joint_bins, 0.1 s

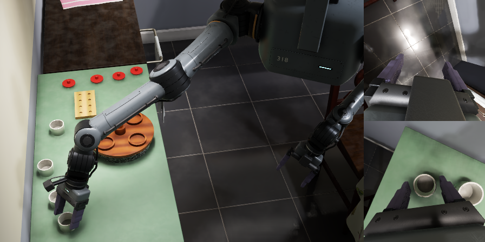R joints 85 13 125 39 43 6 49, 674 -572 902, 39 -17 -91, -40 -92 0, 68. L joints -52 5 -25 127 0 -55 11, 161 34 789, 26 -38 -89, -15 -92 35, 94. Torso joints 468. Base. Camera 1464 86 2193, -69 -25 -68, -34 94 0

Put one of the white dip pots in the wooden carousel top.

125 130 130 123 127 130 129 183 128 128 128 128 128 128 128 255 128 128 128 128
